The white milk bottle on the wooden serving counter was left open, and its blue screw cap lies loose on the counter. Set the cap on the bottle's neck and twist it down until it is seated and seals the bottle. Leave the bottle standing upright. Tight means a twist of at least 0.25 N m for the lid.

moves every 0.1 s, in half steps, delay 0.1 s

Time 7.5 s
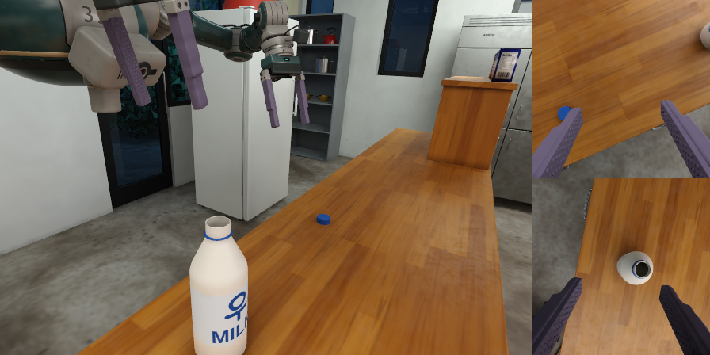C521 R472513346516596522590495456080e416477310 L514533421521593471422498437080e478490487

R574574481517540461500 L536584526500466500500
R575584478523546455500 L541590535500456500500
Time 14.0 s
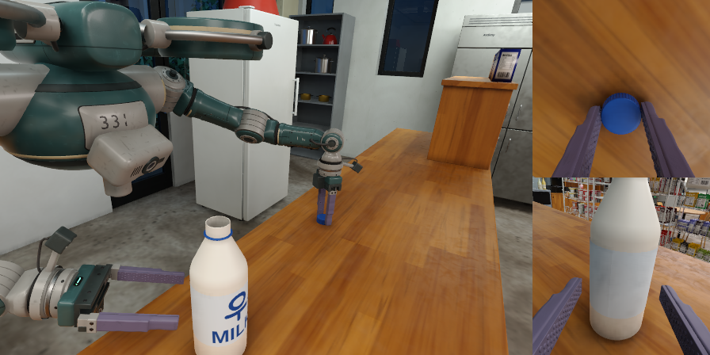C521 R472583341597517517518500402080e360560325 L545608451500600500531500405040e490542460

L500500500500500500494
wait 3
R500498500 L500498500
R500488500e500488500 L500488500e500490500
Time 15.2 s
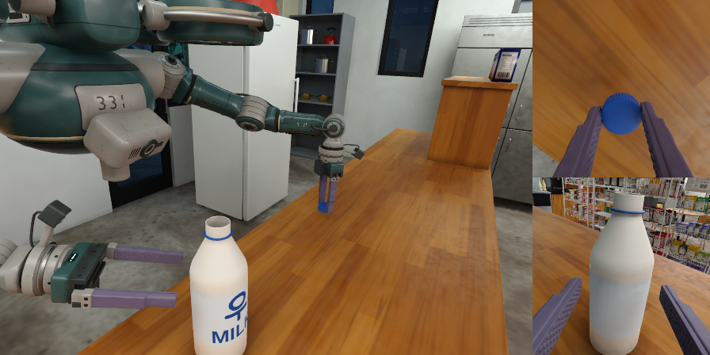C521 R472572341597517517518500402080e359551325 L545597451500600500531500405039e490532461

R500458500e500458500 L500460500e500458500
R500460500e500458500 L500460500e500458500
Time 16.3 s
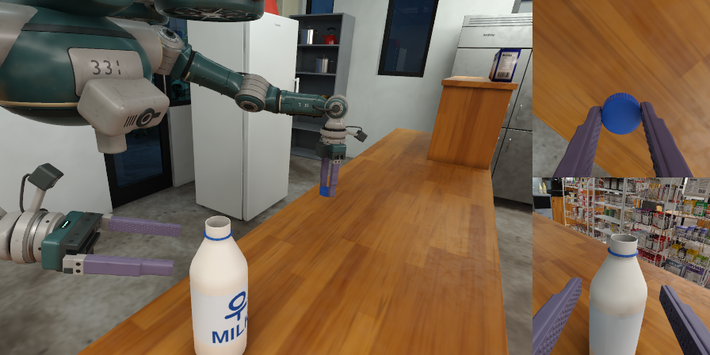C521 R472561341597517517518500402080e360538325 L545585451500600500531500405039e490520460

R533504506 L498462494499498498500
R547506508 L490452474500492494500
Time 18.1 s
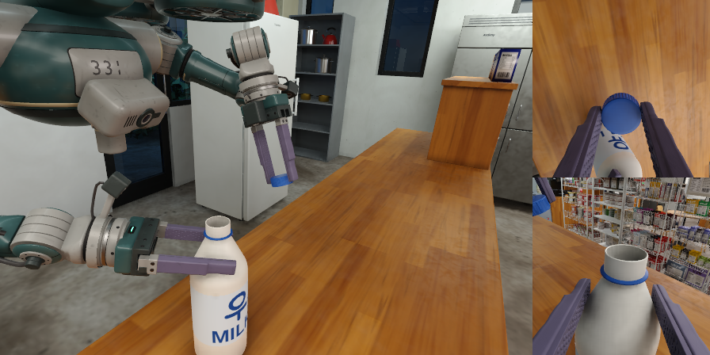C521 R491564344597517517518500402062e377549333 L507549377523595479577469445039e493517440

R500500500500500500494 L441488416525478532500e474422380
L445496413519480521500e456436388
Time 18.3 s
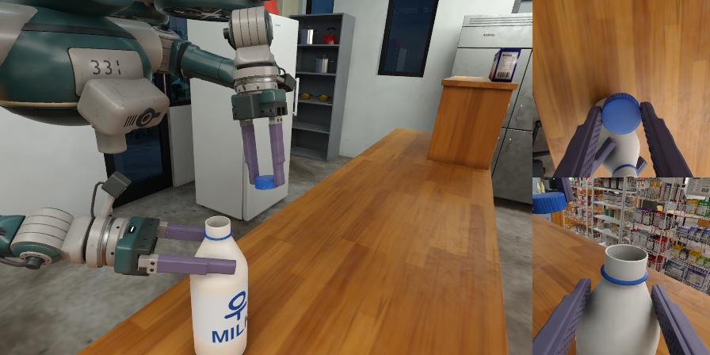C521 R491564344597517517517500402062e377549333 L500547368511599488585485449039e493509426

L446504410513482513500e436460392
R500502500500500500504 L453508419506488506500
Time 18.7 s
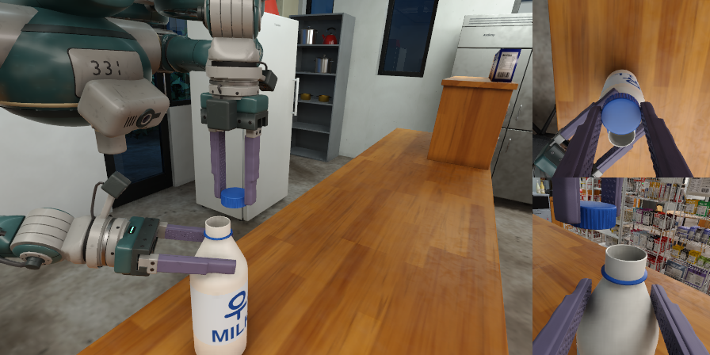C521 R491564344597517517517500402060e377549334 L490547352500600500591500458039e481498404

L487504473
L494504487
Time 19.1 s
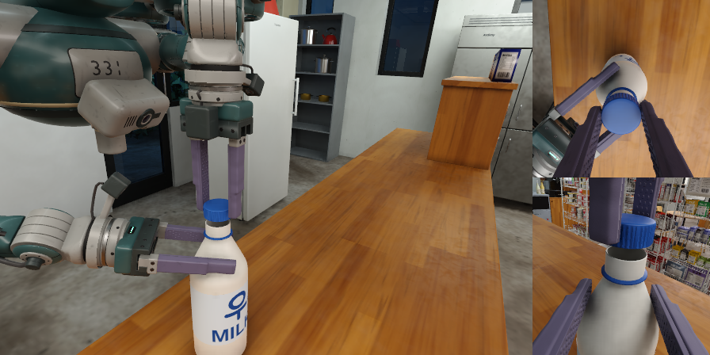C521 R491564344597517517517500402060e377549334 L485548344500600500592500460039e474497398

hold
hold
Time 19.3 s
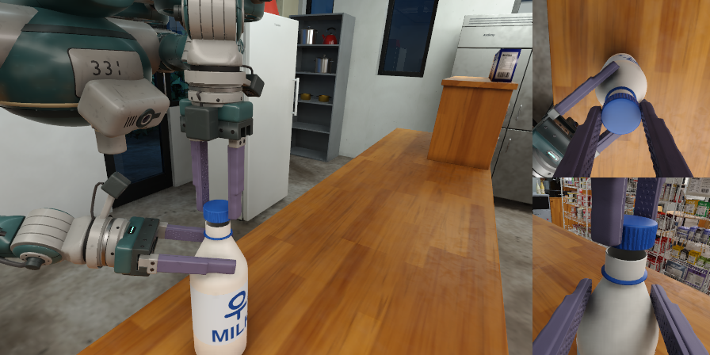C521 R491564344597517517517500402060e377549334 L486548344500600500592500460039e474497397

L500502500
L498504501
L497508499
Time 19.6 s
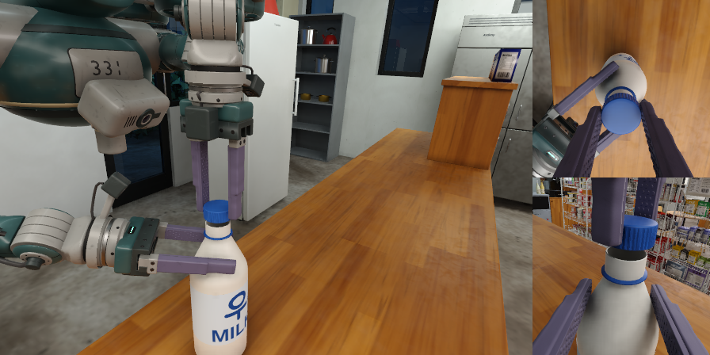C521 R491564344597517517517500402060e377549334 L486548344500600500592500460039e474497397

L500510500
L500514500
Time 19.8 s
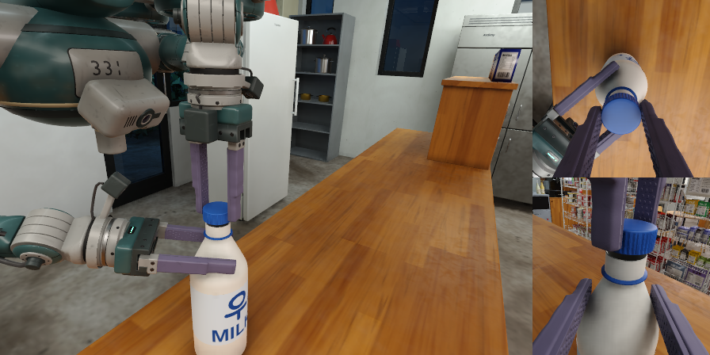C521 R491564344597517517517500402060e377549334 L485549343500600500592500460039e474497397

L500518500
L500518500
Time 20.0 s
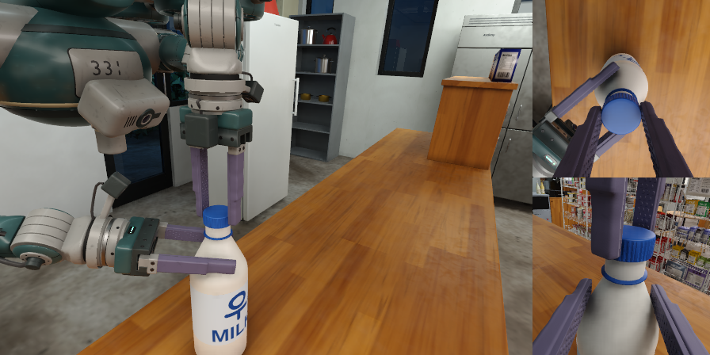C521 R491564344597517517517500402060e377549334 L485551344500600500592500460039e474498398

L500514500
L500508500
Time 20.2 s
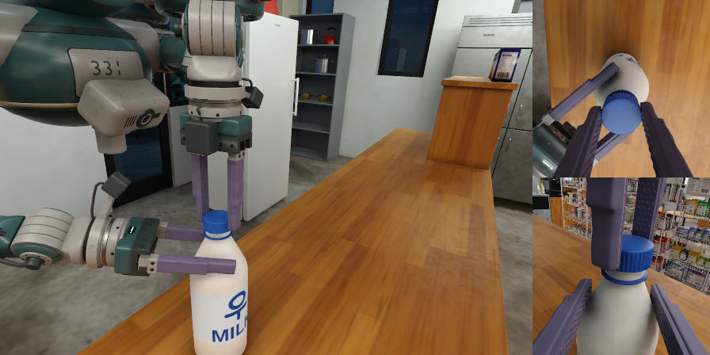C521 R491564344597517517517500402060e377549334 L485552343500600500592500460039e474499398

hold
hold
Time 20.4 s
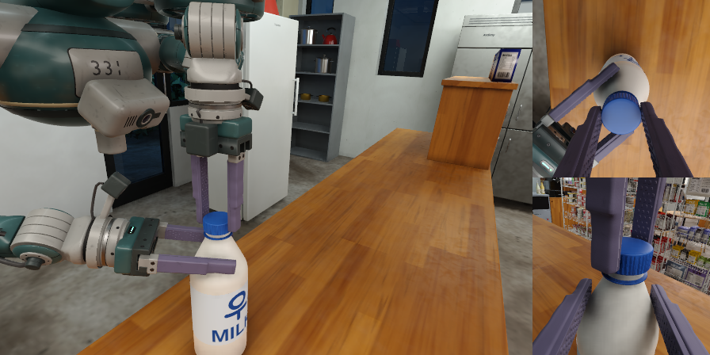C521 R491564344597517517517500402060e377549334 L485553343500600500592500460039e474499398

L500504500500526500492
L500504500500554500500
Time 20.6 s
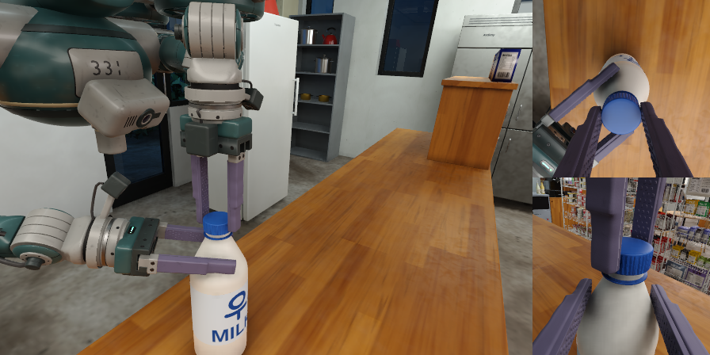C521 R491564344597517517517500402060e377549334 L485553343500600500591500459039e474499398

L500504500500582500500
L500504500500598500500
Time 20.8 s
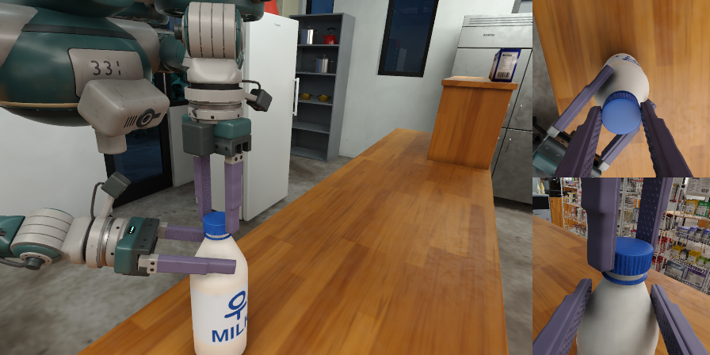C521 R491564344597517517517500402060e377549334 L485553343500600500579500439039e474499398

L500504500500608500500
L500504500500610500500
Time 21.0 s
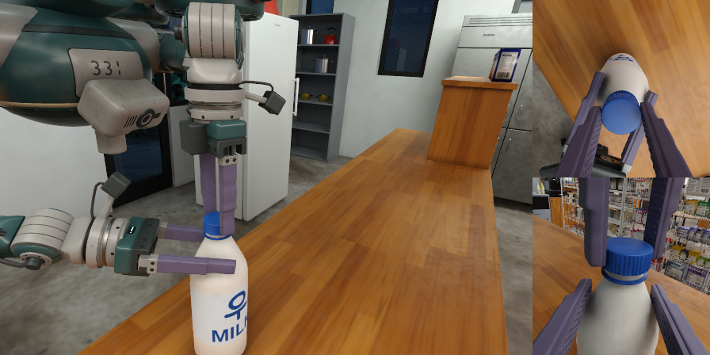C521 R491564344597517517517500402060e377549334 L485553343500600500553500415039e474499398

L500504500500612500500
L501504502500612500500
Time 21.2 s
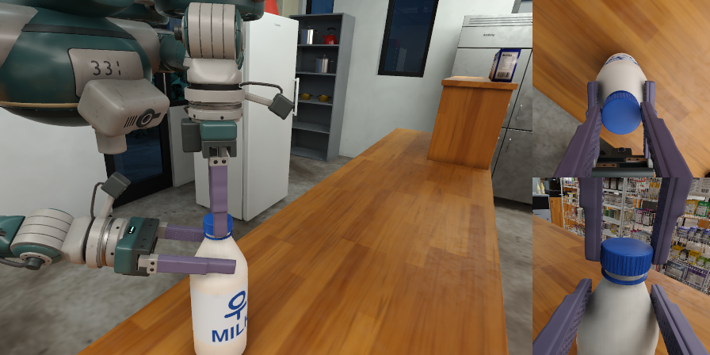C521 R491564344597517517517500402060e377549334 L485553343500600500526500403039e474498398

L501504502500612500500
L501504502500610500500
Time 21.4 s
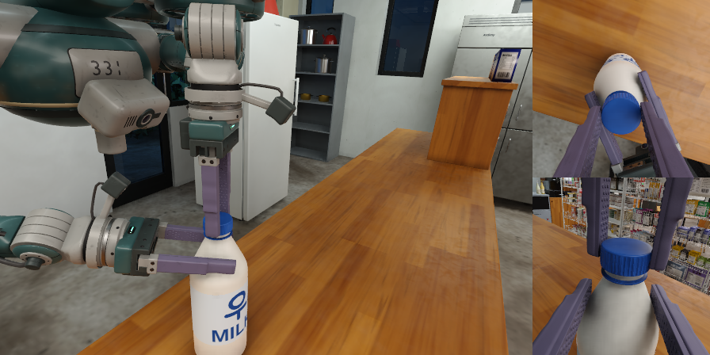C521 R491564344597517517517500402060e377549334 L485553343500600500477500403039e474498398

L501504502500610500500
L501504502500610500500
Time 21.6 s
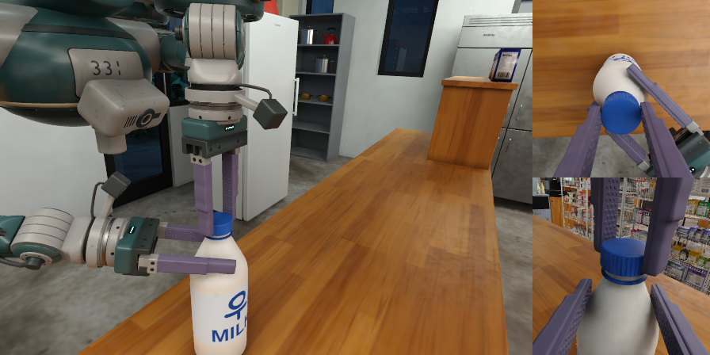C521 R491564344597517517517500402060e377549334 L485553343500600500442499418039e474498398

L501504502502612499500
L501504502502610499500
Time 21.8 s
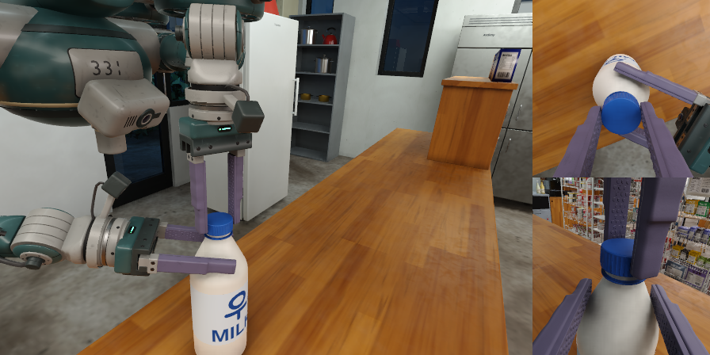C521 R491564344597517517517500402060e377549334 L485553343500600500415500447039e475498398

L501504502500610500500
L501504504500610500500
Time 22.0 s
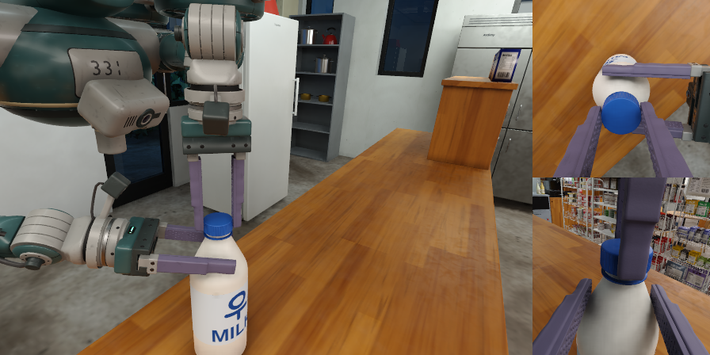C521 R491564344597517517517500402060e377549334 L485553343500600500401500483039e474497398

L501504504500610500500
L501504502500610500500
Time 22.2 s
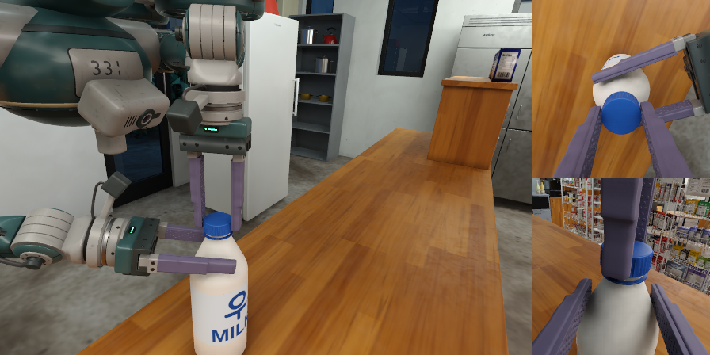C521 R491564344597517517517500402060e377549334 L485553343500600500402500522039e474497398

L501504502500608500500
L501504502499610498500
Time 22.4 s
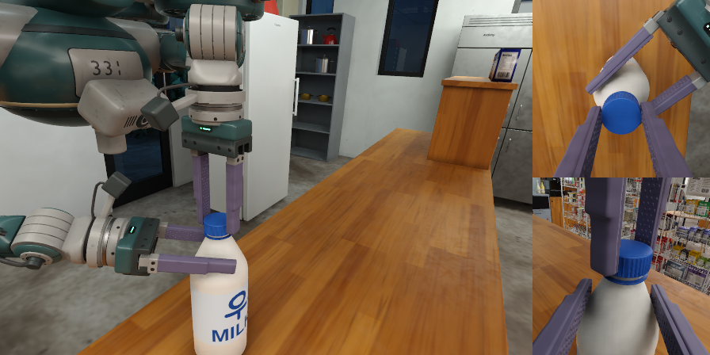C521 R491564344597517517517500402060e377549334 L485553343499600500417500556039e475497398

L501504502499612498500
L503504501500612500500
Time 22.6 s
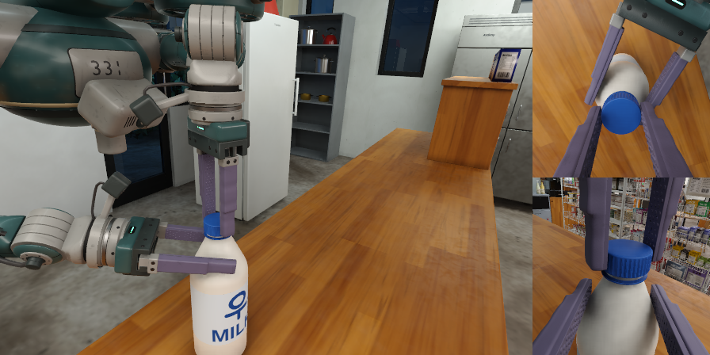C521 R491564344597517517517500402060e377549334 L485553343500600500437500578039e475497398

R500502500 L503504501500612500500
L503504501499608498500
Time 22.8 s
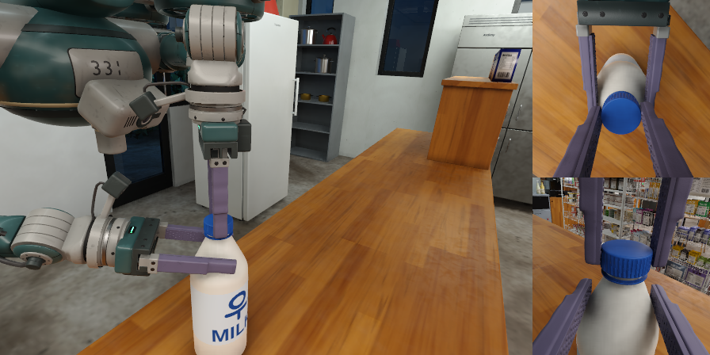C521 R491564344597517517517500402060e377549334 L485553343499600500481500598039e475497398

L501504502499602498500
L502504499500594500500
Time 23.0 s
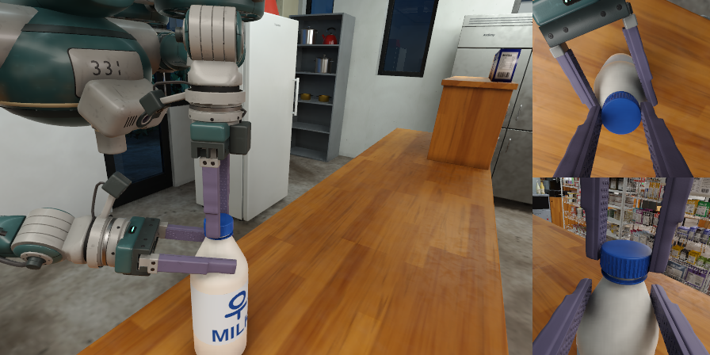C521 R491564344597517517517500401060e377549334 L485554344500600500518500598039e475497398

L502504499500578500500
R498502501 L502504499499560498500
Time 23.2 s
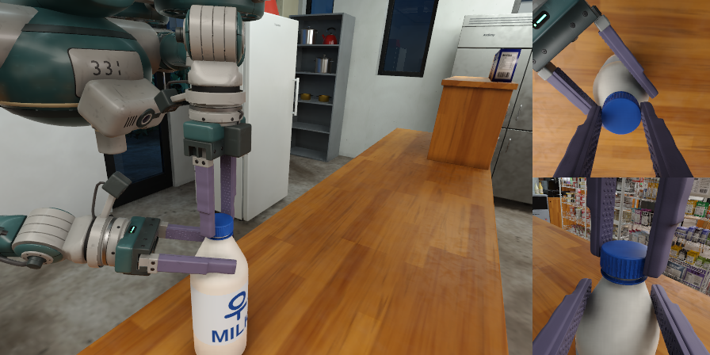C521 R491564344597517516516500401060e377550335 L485554343499600500547500588039e474496398

R497504503501496502500 L499504503500536500500
hold
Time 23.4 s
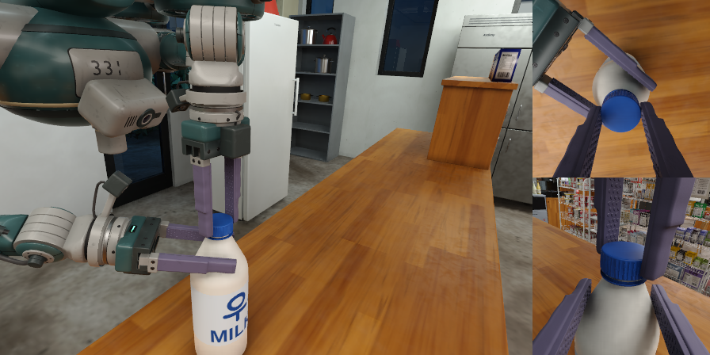C521 R491564344598516515515499401061e377550336 L486554343500600500560500580039e474496398

hold
hold
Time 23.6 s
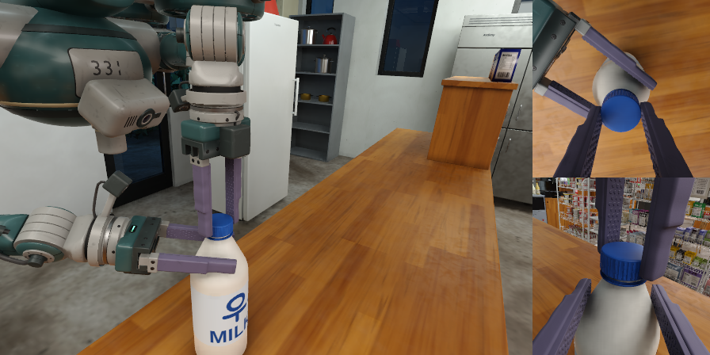C521 R491564344598516515515499401061e377551336 L486554343500600499561500579039e474496398

R497504503501494502519 L497504503502508499522
hold
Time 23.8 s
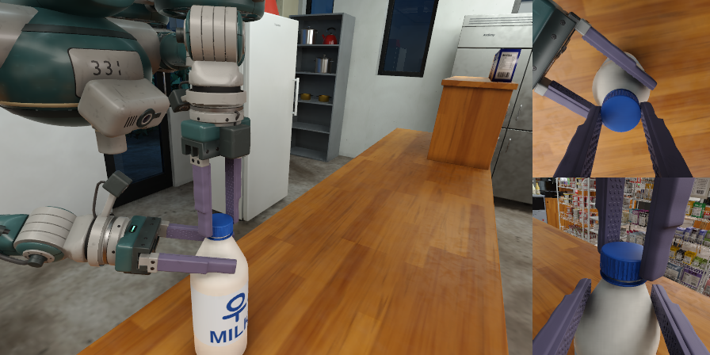C521 R491564344598516515515499401061e377551336 L486554343500600499561500579039e474496398

hold
hold
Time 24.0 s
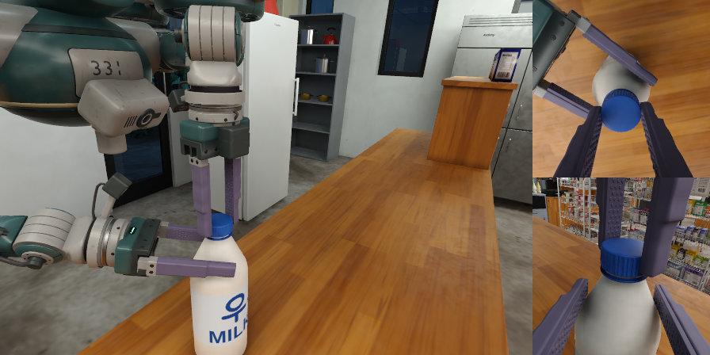C521 R491565344597517516516500401072e377550336 L486554343500600500563500578039e474496398

hold
hold
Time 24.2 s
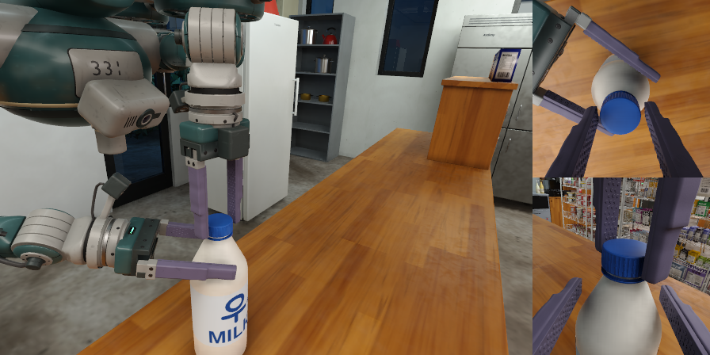C521 R491564344597517517517500402080e377550334 L486554343500600500563500577052e474496398

hold
hold
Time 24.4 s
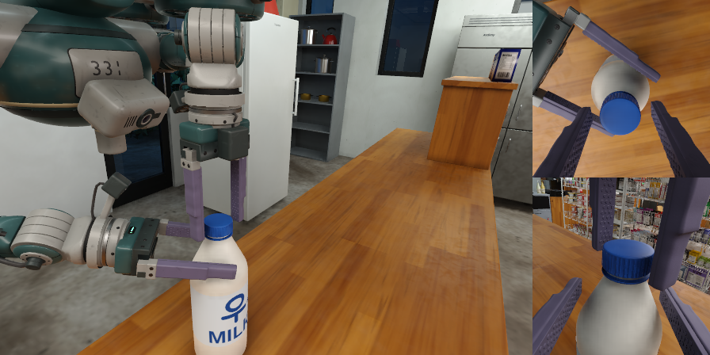C521 R491564345597517517518500402080e377549334 L485554343500600500564500577061e474497398

R495498497 L500494500
R484496497 L500484500
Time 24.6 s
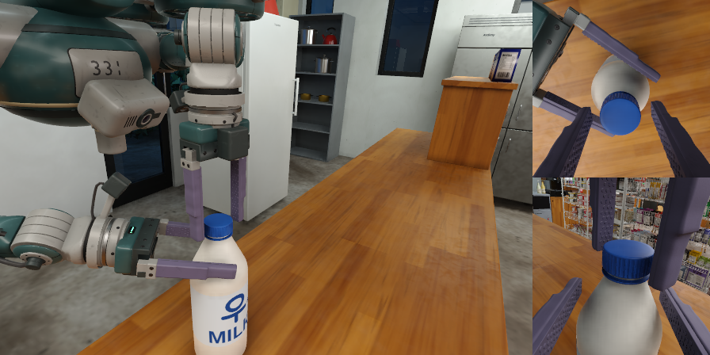C521 R491564345597517517518500402080e377549333 L485554343500600500564500577061e474496398

R466492492 L501468502498500501500
R444486491 L502450506497500499500
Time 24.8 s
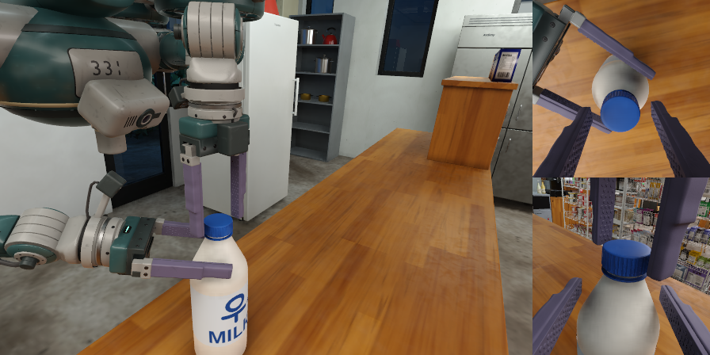C521 R489564344597517517518500402080e376549333 L485552343500600500564500577061e474496398

R435484487e435476494 L508450512492500496520
R438484491e441472492 L514470525489500491500e555498554
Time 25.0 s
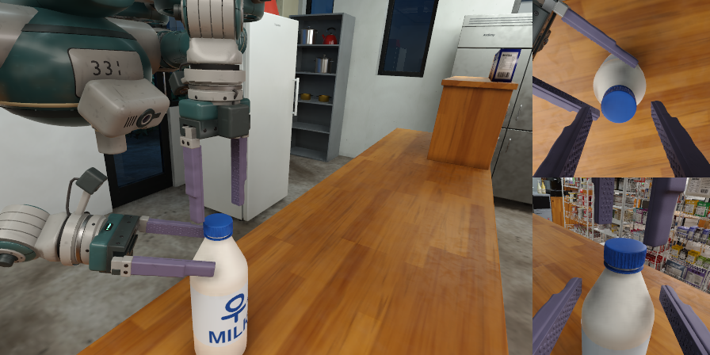C521 R482562343597517517518500402080e371547332 L486546344501600499564500577061e476493399

R445486492e446466482 L519488538484500488500e564512570
R442484489e447456471 L521494546481500487500
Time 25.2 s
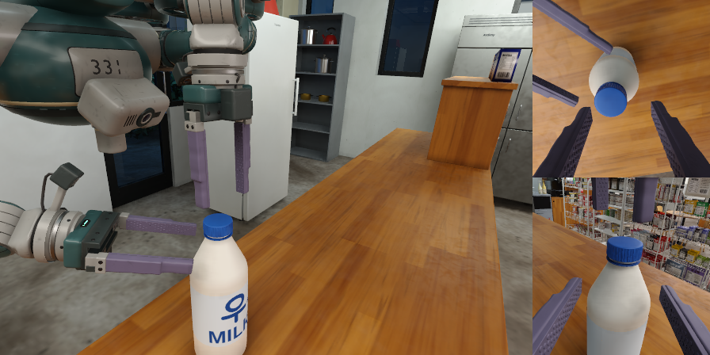C521 R476560342597517517518500402080e364544331 L488544347505600494564502577061e481492404

R436482489e445438461 L523496553479500486500
R440484490e456430460 L525496557478500484500
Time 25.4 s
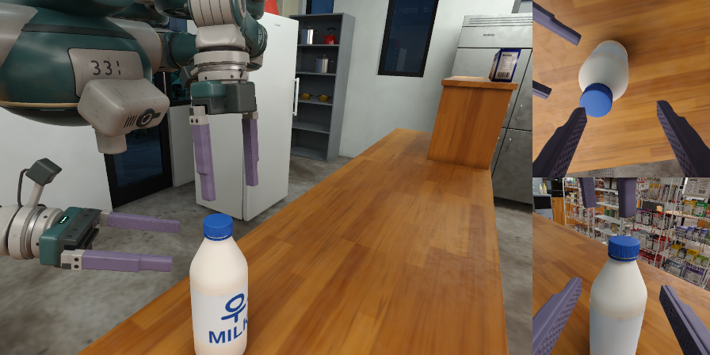C521 R470559341597517517518500402080e358540329 L490543352510599486564504577077e488494412

R456488493e473442467 L523496558477500482500
R476492497e488464481 L520496548481500485500
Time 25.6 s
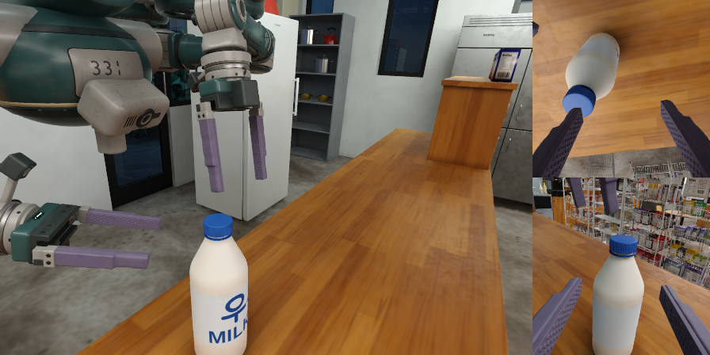C521 R464557339597518517518500402080e353533324 L493543358516596478564507576080e493495423

Re495486491 L514498536487500492500
L509500520494500496500
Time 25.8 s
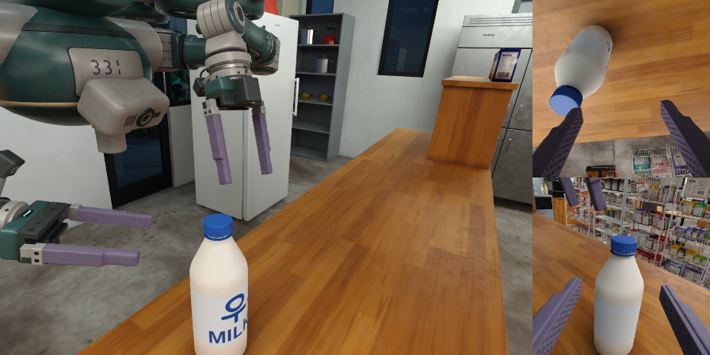C521 R462556339597517518518500402080e351528322 L495542363521594471564509576080e496496432

hold
hold
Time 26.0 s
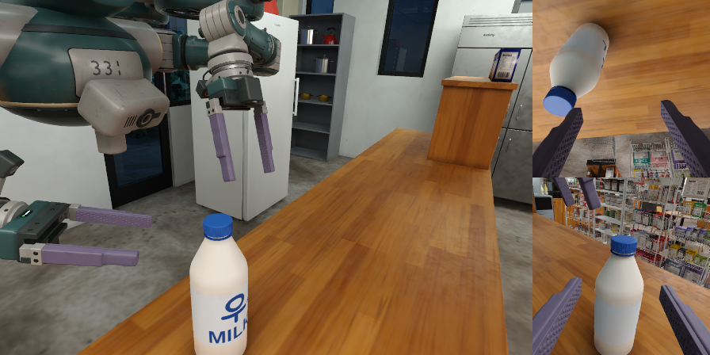C521 R462556339597517517518500402080e351528322 L495542365522593470565510576080e496497435

L500500500
hold
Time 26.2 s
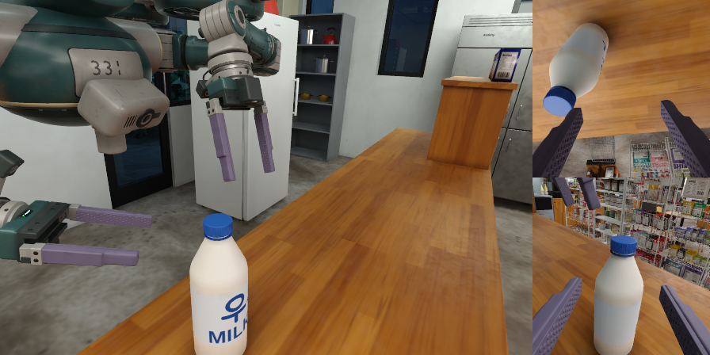C521 R462556339597517517518500402080e351528322 L495542365522593470565509576080e496497435

hold
hold
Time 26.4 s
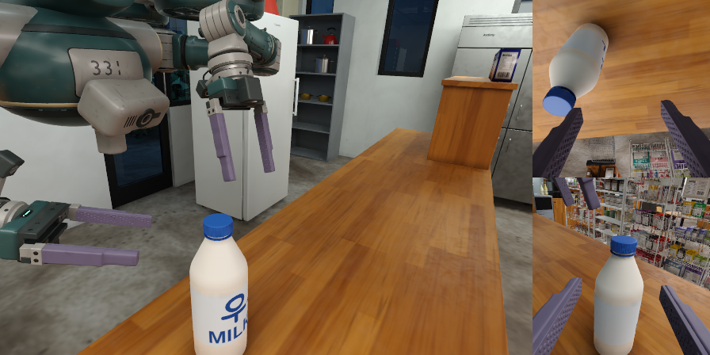C521 R462556339597517517518500402080e351528322 L495542365522593470565509576080e496497435

hold
hold
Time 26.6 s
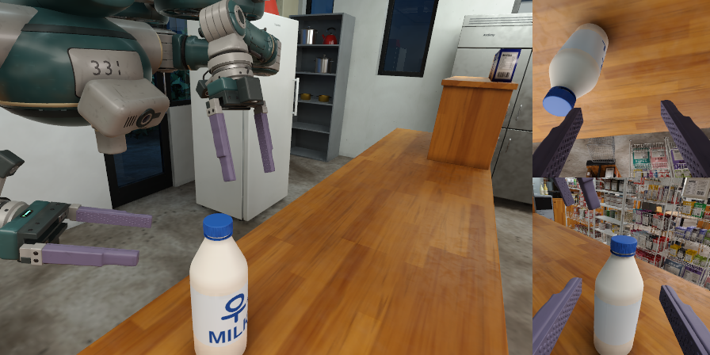C521 R462556339597517517518500402080e351528322 L495542365522593470565509576080e496497435

hold
hold
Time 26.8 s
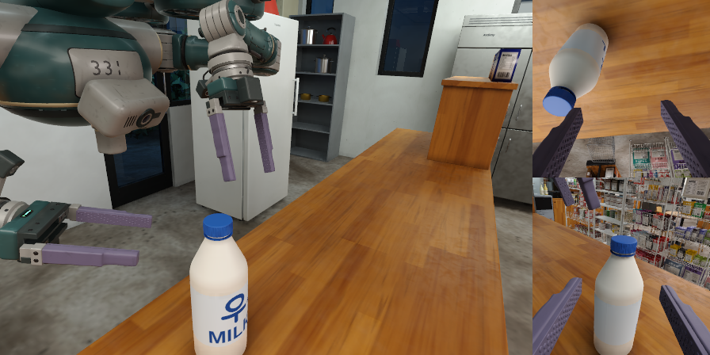C521 R462556339597517517518500402080e351528322 L495542365522593470565509576080e496497435

done
